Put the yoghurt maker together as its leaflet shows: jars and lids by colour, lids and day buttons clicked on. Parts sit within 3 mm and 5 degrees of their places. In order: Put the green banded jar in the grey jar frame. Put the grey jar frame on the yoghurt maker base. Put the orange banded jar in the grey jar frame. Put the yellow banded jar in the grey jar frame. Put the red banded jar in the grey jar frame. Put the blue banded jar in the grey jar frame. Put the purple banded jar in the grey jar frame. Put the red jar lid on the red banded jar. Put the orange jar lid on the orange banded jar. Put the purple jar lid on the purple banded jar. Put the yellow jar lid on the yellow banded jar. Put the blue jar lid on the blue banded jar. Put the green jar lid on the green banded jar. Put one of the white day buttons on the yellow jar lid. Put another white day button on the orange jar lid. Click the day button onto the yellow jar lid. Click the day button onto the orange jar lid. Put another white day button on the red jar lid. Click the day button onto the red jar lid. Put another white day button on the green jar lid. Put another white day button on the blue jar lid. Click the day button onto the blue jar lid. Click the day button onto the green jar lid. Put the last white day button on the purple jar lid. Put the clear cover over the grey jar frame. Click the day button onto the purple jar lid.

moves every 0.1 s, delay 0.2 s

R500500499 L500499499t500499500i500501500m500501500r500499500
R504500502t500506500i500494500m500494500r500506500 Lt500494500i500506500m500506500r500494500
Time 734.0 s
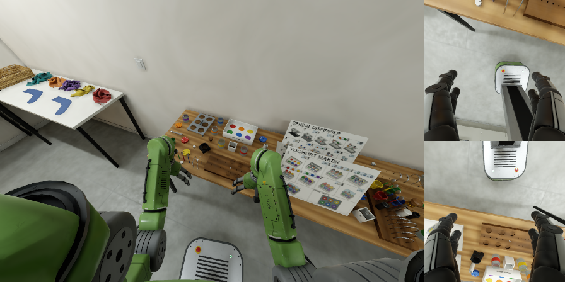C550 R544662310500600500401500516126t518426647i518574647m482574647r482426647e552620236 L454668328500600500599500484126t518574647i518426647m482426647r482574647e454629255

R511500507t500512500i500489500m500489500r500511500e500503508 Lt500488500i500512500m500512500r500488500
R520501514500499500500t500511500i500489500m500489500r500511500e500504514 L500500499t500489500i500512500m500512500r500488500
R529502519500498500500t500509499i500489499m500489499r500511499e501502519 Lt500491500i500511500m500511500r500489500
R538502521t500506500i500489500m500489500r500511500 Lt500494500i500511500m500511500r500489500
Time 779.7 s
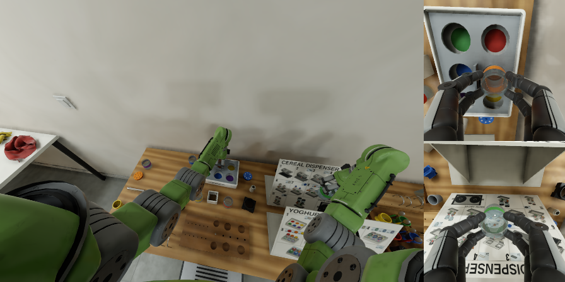C550 R634658310500600500401500511030t519478646i518524646m482523647r482476647e578614259 L514699371500600500519500598041t519528646i518471647m482472647r482528646e480626302

L499489498
L495484494
L491483487
L483487477
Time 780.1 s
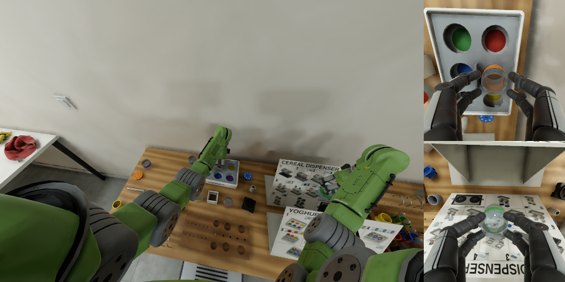C550 R634658310500600500401500511030t519478646i518524646m482523647r482476647e578614259 L514696370500600500519500598047t518532646i518468647m482469647r482532646e479626300

L475492466
L469496458
L467497454
L466499452
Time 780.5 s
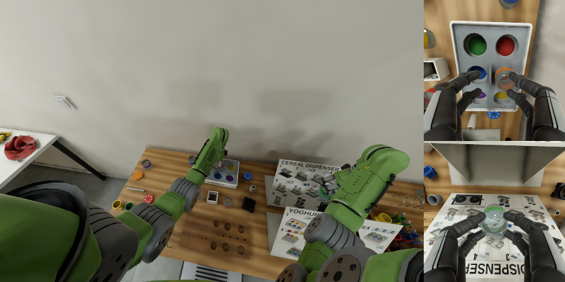C550 R634658310500600500401500511030t519478646i518524646m482523647r482476647e578614259 L508691362500600501519499598047t518532646i518468647m482469647r482532646e474632292

L466500451
L467503451
L469505454
L479504469
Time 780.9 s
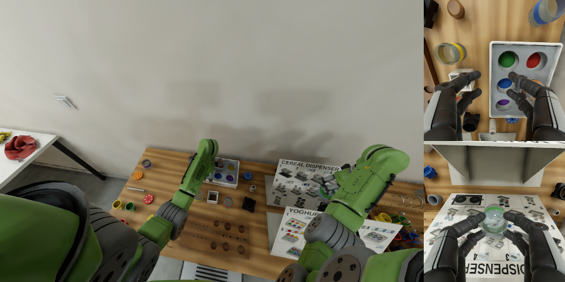C550 R635658310500600500401500511030t519478646i518524646m482523647r482476647e579614260 L494690341501600501519499598047t518532646i518468647m482469647r482532646e461641268

L490502486
L494502492
L492503487
L486503477
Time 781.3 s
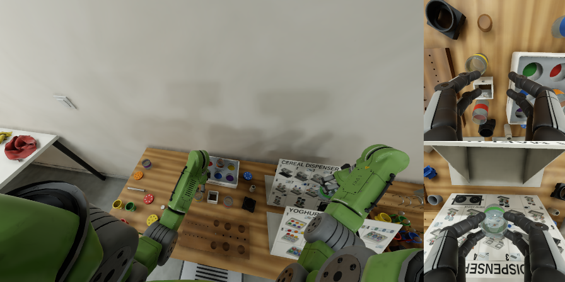C550 R635658311500600500401500511030t519478646i518524646m482523647r482476647e579614260 L487692330500600501519499598047t518532646i518468647m482469647r482532646e458643259

L482502471
L486501478
L494500490
hold
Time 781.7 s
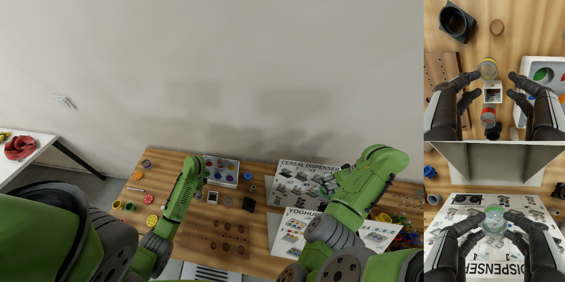C550 R634658310500600500401500511030t519478646i518524646m482523647r482476647e579614259 L482693322500600500519500598047t518532646i518468647m482469647r482532646e454643251

hold
hold
hold
hold
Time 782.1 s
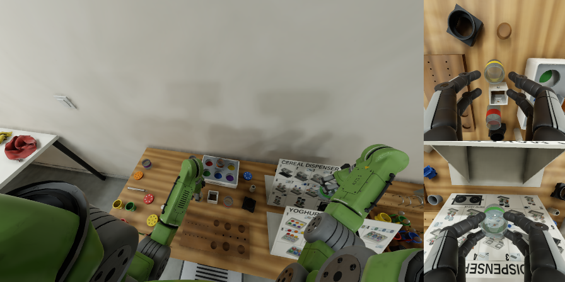C550 R635658311500600500401500511030t519478646i518524646m482523647r482476647e579614260 L481693320500600500519500598047t518532646i518468647m482469647r482532646e453643249

hold
hold
L499506499t500503500i500497500m500497500r500503500
L499512499
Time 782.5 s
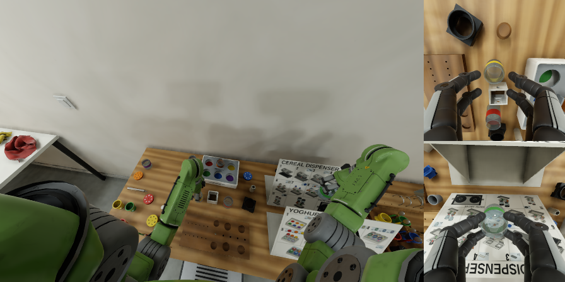C550 R635658310500600500401500511030t519478646i518524646m482523647r482476647e579614260 L481693320500600500519500598047t518532646i518468647m482469647r482532646e453643249

L499516499m500497500r500503500
L499517499
L499517499
L499515499
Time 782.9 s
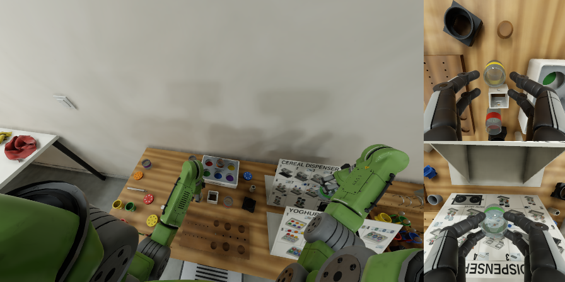C550 R635658311500600500401500511030t519478646i518524646m482523647r482476647e579614260 L481698320500600500519500598053t518534646i518466647m482466647r482534646e453644248

L499511499
L499507499
L499503499
hold
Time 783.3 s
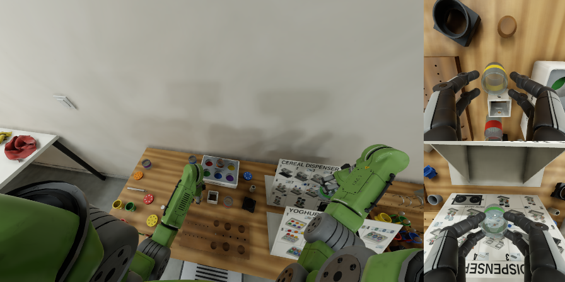C550 R635658311500600500401500511030t519478646i518524646m482523647r482476647e579614260 L481704320500600500519500598053t518534646i518466647m482466647r482535646e453645248

hold
hold
hold
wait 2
Lt500495500i500505500m500505500r500495500
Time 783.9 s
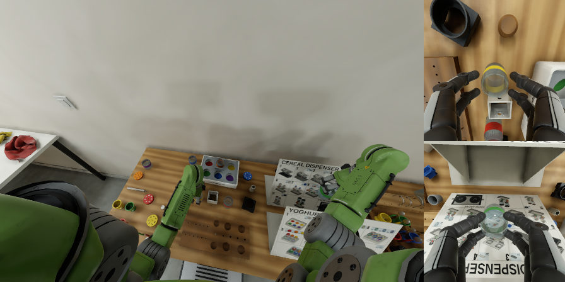C550 R635658311500600500401500511030t519478646i518524646m482523647r482476647e579614260 L481704320500600500519500598053t518534646i518466647m482466647r482535646e453645248

hold
Li500505500m500505500
Lt500495500i500505500m500505500r500495500
Lt500495500i500505500m500505500r500495500
Li500505500m500505500
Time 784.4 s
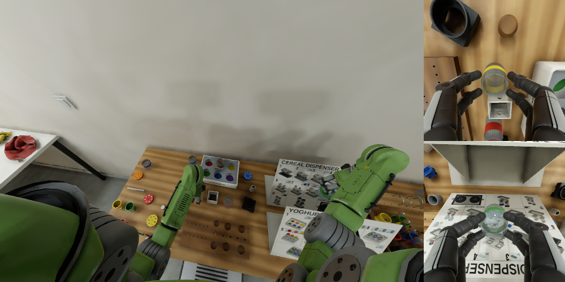C550 R635658311500600500401500511030t519478646i518524646m482523647r482476647e579614260 L481704320500600500519500598042t518529646i518471647m482471647r482530646e453645248

Lt500495500i500505500m500505500r500495500
Lt500495500i500505500m500505500r500496500
Lt501500500i500501500m500505500r500495500
Lt500497499i500505499m500505499r500496499
Lt500490497i500515495m500515495r500486496
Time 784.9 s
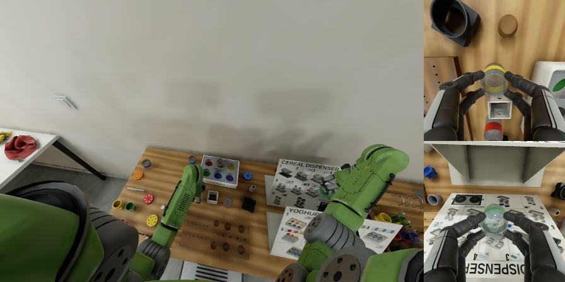C550 R635658311500600500401500511030t519478646i518524646m482523647r482476647e579614260 L481704320500600500519500598034t518525647i518475647m482476647r482524647e453645248

L499499499t500486496i500519494m500518494r500483494
L499495500i500518494m500517494r500483494
L499490500t500488496
L499482502r500483494
L499474506
